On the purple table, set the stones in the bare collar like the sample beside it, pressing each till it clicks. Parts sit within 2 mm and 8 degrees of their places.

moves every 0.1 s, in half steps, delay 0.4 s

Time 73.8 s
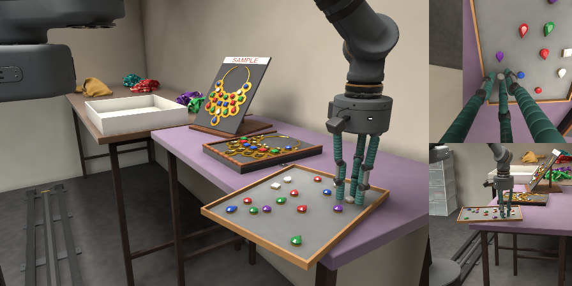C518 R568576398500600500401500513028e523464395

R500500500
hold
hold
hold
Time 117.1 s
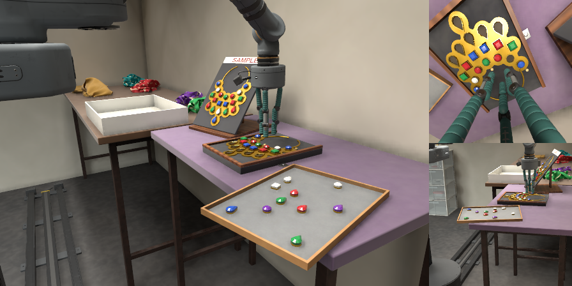C518 R541566487502600501437500577028e500462456

R535500404498516499500
R536498407499516502500
R536500407499514502500
R536506407500514500500
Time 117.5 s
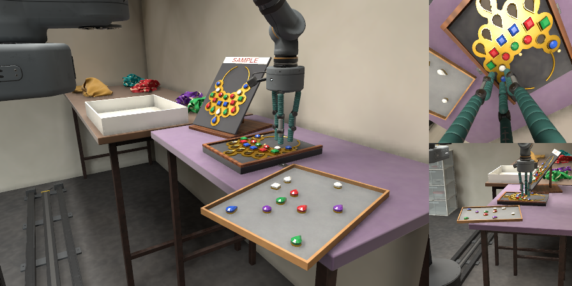C518 R550566464501600501447500585028e509455440

R536510407500516500500
R537514405499516502500
R536518407497514501500
R531520418498514499500
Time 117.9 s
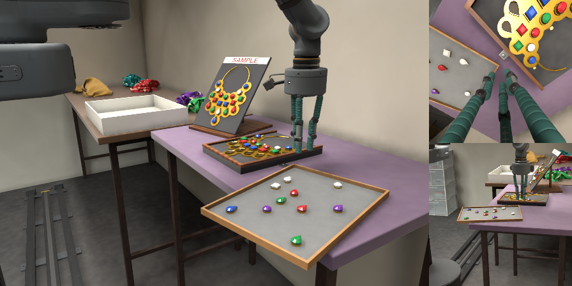C518 R558566444501600501457500590028e515454427

R528518431500516500500
R519514451500514500500
R513508471498512499500
R506504485
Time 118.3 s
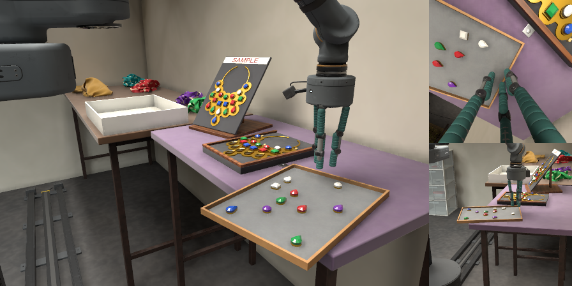C518 R565569424500600500467500595028e520459414

R502500494500504500500
hold
hold
hold
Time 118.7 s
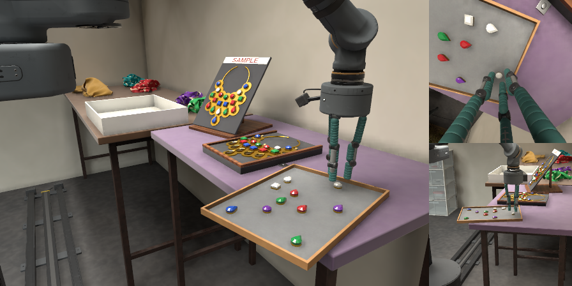C518 R568571416500600500476500597028e521463409

hold
R500500500
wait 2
R501512498
R502522496
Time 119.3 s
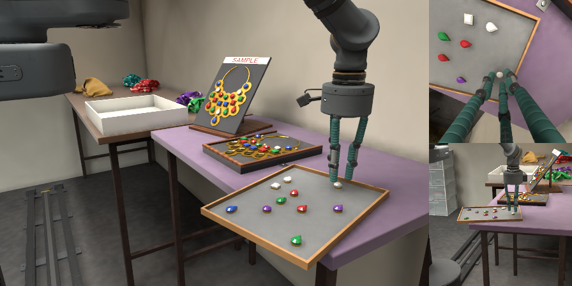C518 R568571416500600500477500597028e521463409

R500522496
R501514498
hold
hold
R502500501500500500483
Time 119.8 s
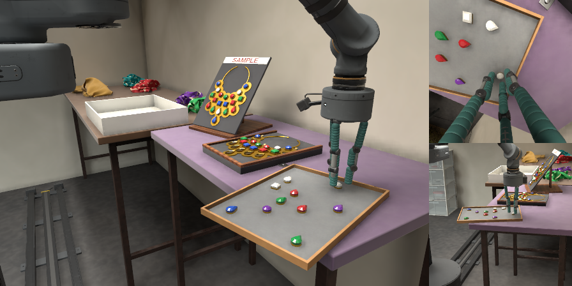C518 R568575416499600500477500597028e522466408

hold
hold
hold
hold
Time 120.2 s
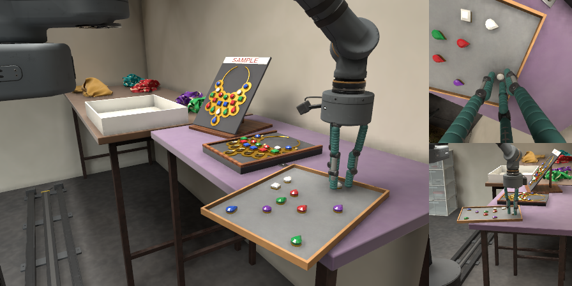C518 R568576416500600500477500597028e522467408

hold
R500500500500500500493
hold
hold
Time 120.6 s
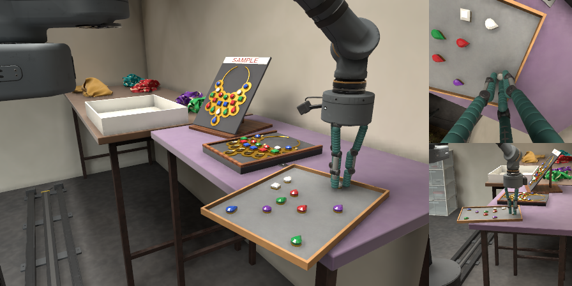C518 R569576416499600500477500597017e522467408

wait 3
R497476501
R495454507
R490448524
R480460541
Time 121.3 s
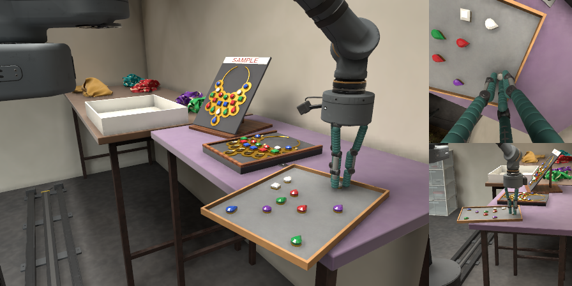C518 R569576416499600500477500597016e522467408

R470472565
R462482584e479470554
R457490590e478480556
R457496590
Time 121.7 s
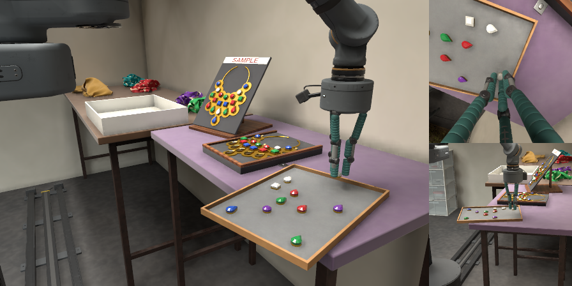C518 R567567419500600500477500597016e520457411

R457500590
R458502593
R458500593
R457500590
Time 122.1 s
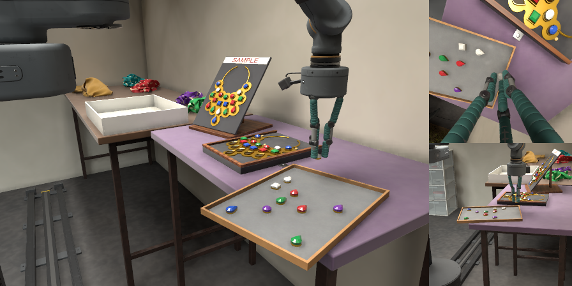C518 R559564437500600500477500597016e515452423

R457500590500498500500
R458500591
R458500593500500500500
R458502591
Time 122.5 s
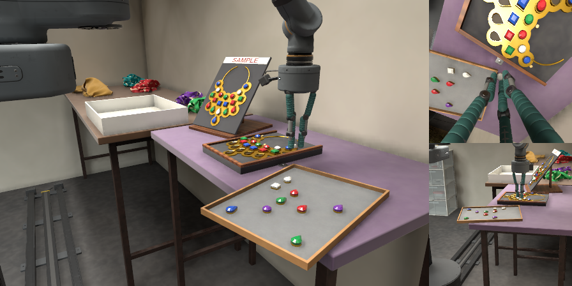C518 R550564457500600500477500597016e509452437

R458502591
R460502587
R466502573
R476506555
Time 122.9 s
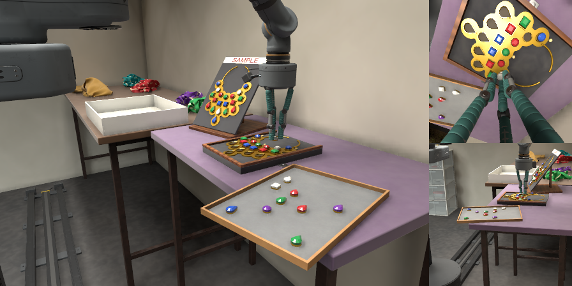C518 R541564474499600500476500597016e504453447

R487510531
R494512515
R499514506
R501516503
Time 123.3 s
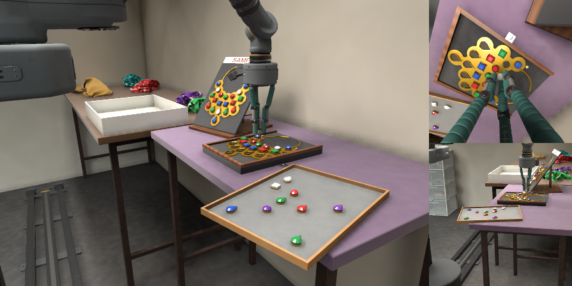C518 R532564494500600500476500597016e496459461

R500512500
hold
hold
R500506500
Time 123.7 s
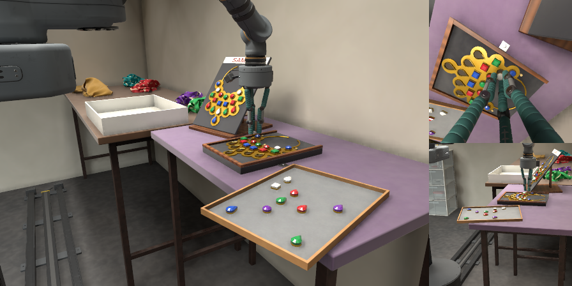C518 R531567497499600500476500597016e496462462

R500512500
R500516500
R500516500500498500500
R500518500
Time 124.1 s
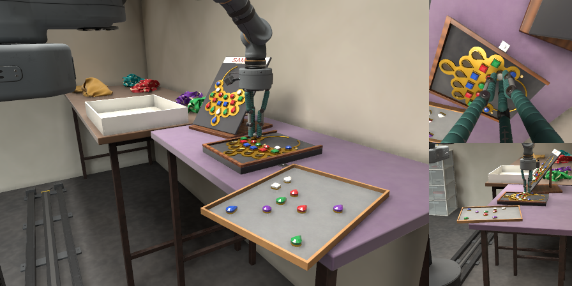C518 R531568497500600500476500597016e496462462

R500518500500500500500
R500520500
hold
hold
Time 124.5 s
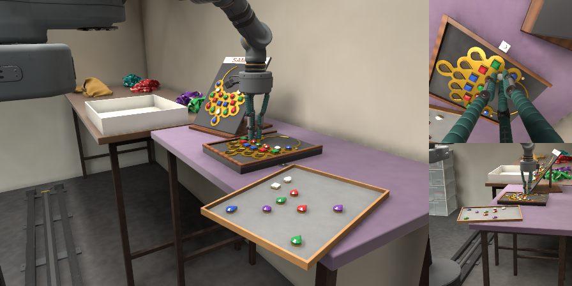C518 R531571497499600500475500597016e496465463

R500510500500500500508
R500502500498500499510
R500500500497500501506
R500496500
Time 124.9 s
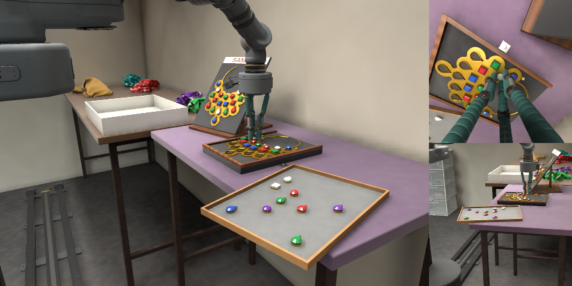C518 R531571497499600500476500597016e496466463

hold
hold
hold
hold
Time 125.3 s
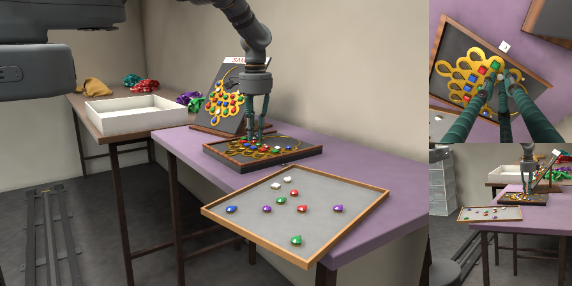C518 R531571497499600499476500597023e495466463

hold
hold
R499490497
R500480491500500500505
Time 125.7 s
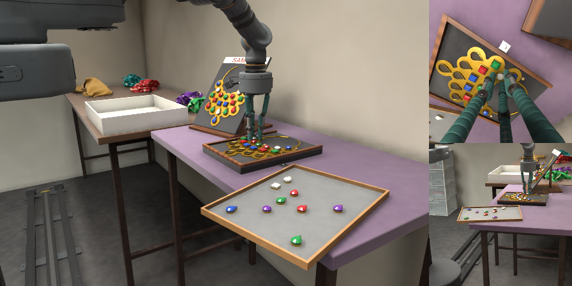C518 R531571497499600499476500597023e496466463

R502476475500502500500
R501480452500504500500
R501486426500506500500
R502490405500508500500
R500494393500508500500
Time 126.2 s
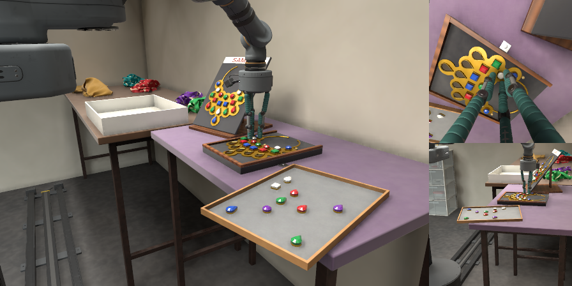C518 R531569496499600499476500597023e496463462

R500498393500506500500
R500500395499506502500
R500502395499508502500
R500500393499508502500
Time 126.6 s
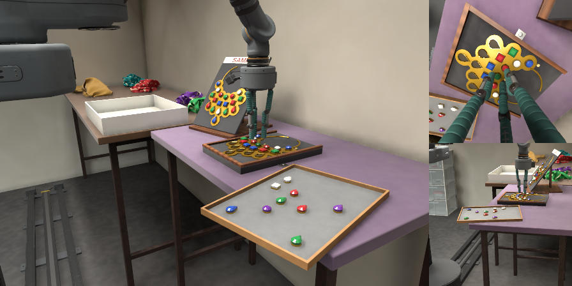C518 R531566482500600500480500598028e499451454

R500500393499506502500
R502500394497506501500
R501500396497508501500
R501504396500508500500
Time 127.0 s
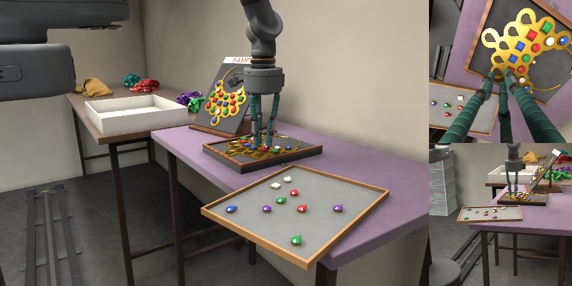C518 R532566456500600500486500599028e505441436

R502510394500506500500
R500514393500506500500
R501518398499508502500
R500520409497508501500
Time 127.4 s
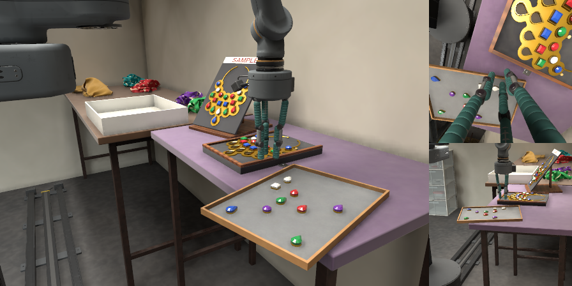C518 R532566433500600500491500600028e510438421

R501518422498506499500
R500514445500506500500
R502508466500506500500
R503504484
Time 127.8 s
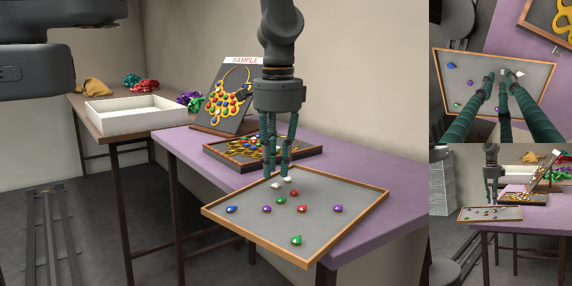C518 R532569410500600500496500600028e514440405

hold
R501500498
hold
hold
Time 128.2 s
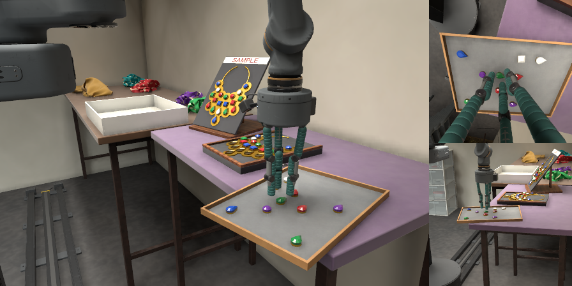C518 R532572400500600500500500600028e516441398

hold
hold
R499512502
R500522500500502500500
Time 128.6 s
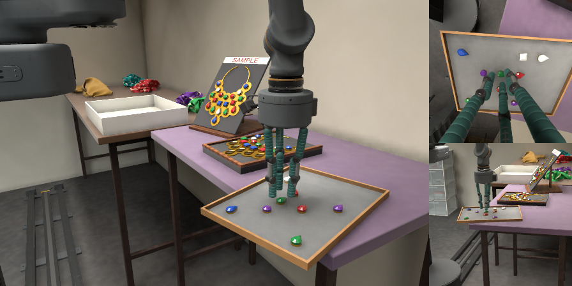C518 R532572399500600500500500600028e516441398

R500520500
R500512500
R500506500
hold
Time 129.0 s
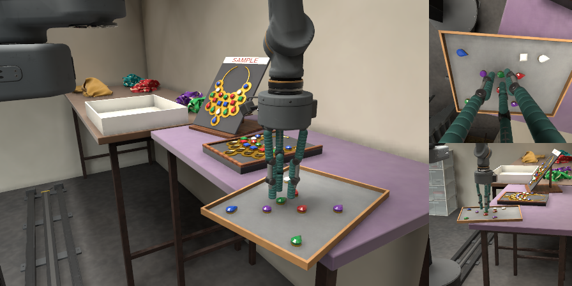C518 R532574399500600500501500600028e517443398

hold
R500500500500500500483
hold
hold
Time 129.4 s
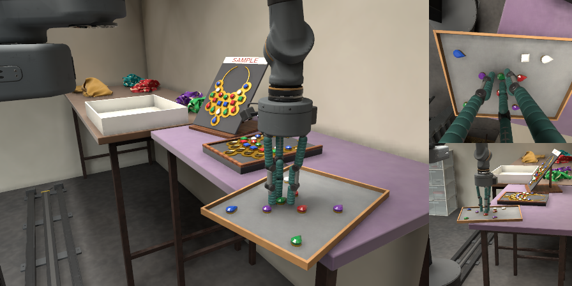C518 R533576399500600500501500600028e518445398

hold
hold
hold
R500500500500500500493
hold
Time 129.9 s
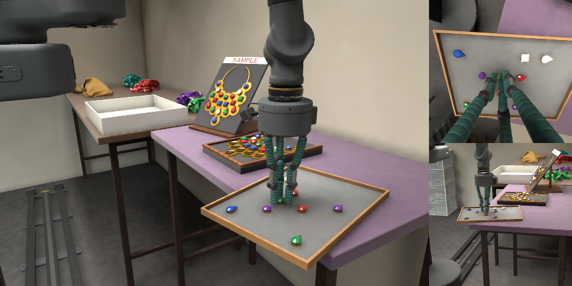C518 R532576399500600500501500600018e518445398

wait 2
R500476504
R499454508
R493450525
R488458547
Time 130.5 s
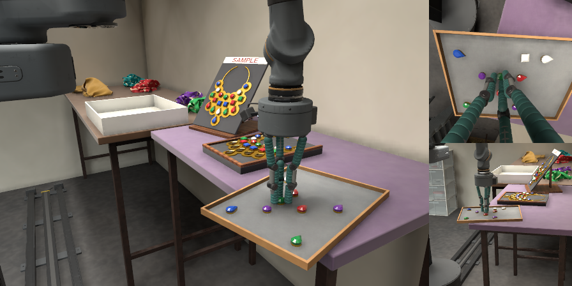C518 R532576399500600500501500600016e518445398

R483472575
R478482595
R474492604
R476498605
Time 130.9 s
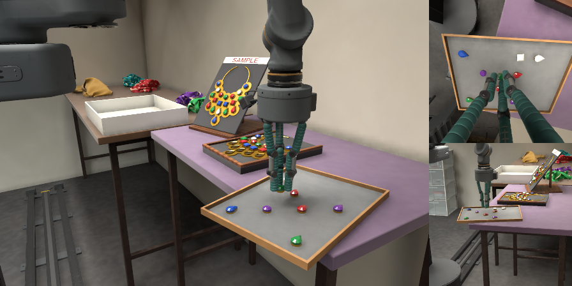C518 R532567403500600500501500600016e513436402

R479500604500500500500
R477500603e471508572
R476500605
R475500603
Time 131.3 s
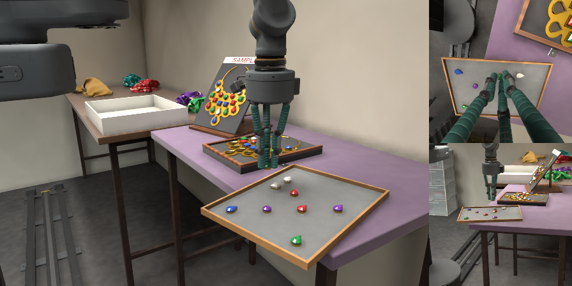C518 R528564421500600500501500600016e509434415

R476500605
R476502605
R476502605
R478502602
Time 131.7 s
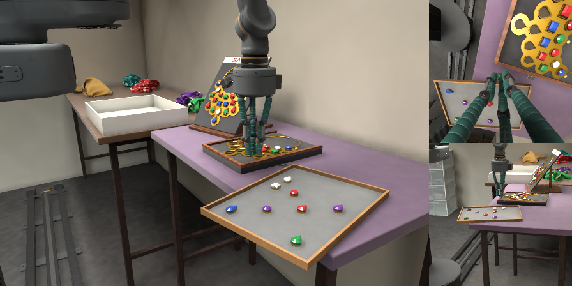C518 R522564446500600499501501600016e501436436

R481502583
R486506562
R493510536
R497512518
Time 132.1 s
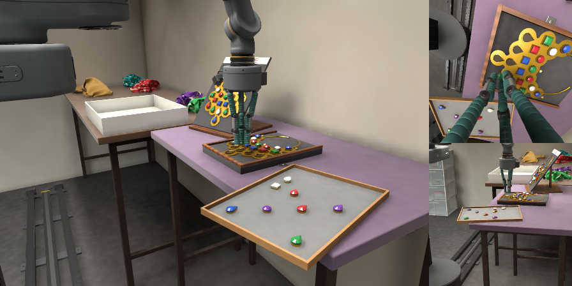C518 R517564466499600499501501600016e496439448

R499514506
R501516503
hold
R500504500
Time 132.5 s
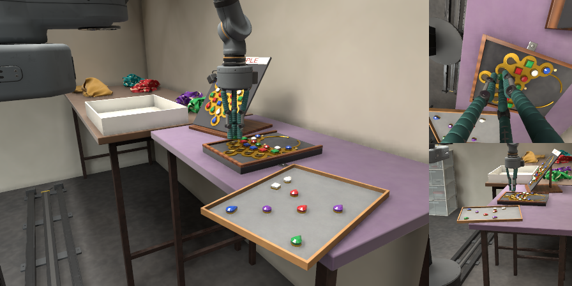C518 R514566481500600499501501600016e491443457

hold
hold
R500506500
R500512500
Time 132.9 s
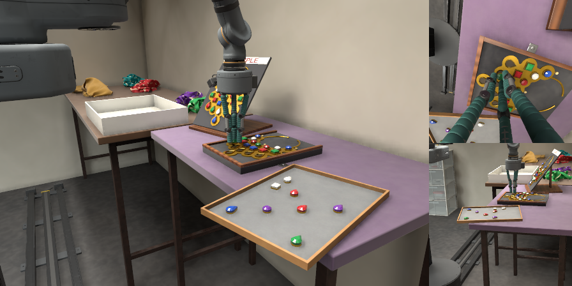C518 R514568481500600500501500600016e492445458

R500514500
R500516500
R500518500
R500518500
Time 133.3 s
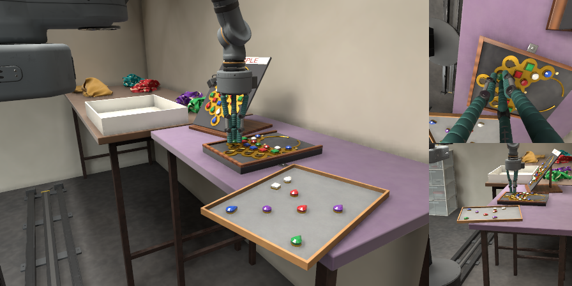C518 R514569481500600500501500600016e492446458

R500520500
hold
hold
R503510499499500502508
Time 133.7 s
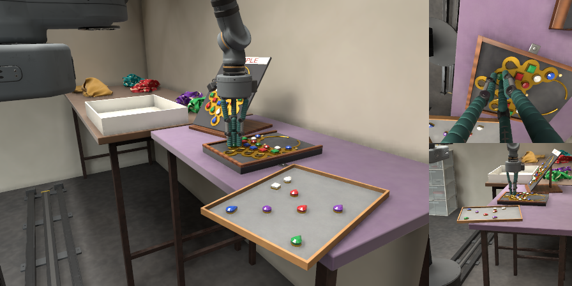C518 R514571481500600500501500600016e493447459

R503500499497500501510
R500498500498500499506
R498496499500500500500
R498498499
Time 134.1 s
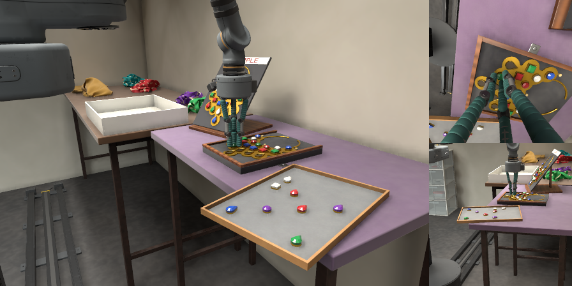C518 R514571481500600500501500600017e493448459

hold
hold
hold
hold
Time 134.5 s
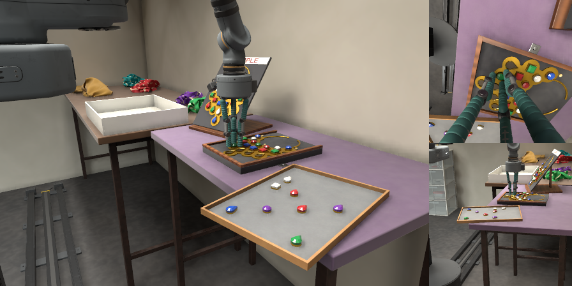C518 R514571481499600500501500600023e492447459

R501488498
R503480493500500500505
R511478474500494500500
R516482453500488500500
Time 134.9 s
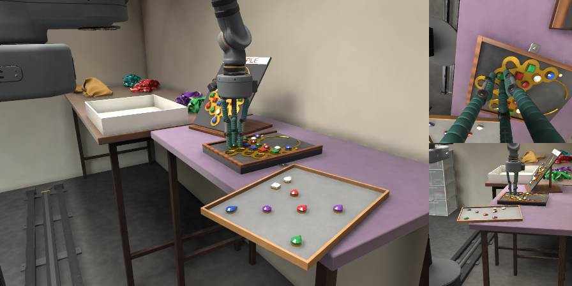C518 R514571481499600500501500600023e493447459

R527486427500486500500
R534492406500484500500
R541496396500482500500
R539498395500482500500
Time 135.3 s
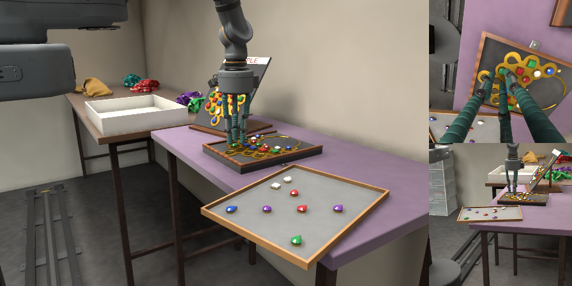C518 R516567476500600500497500600028e494443454

R538500397499484502500
R538502397499484502500
R538504397500484500500
R538508397500484500500
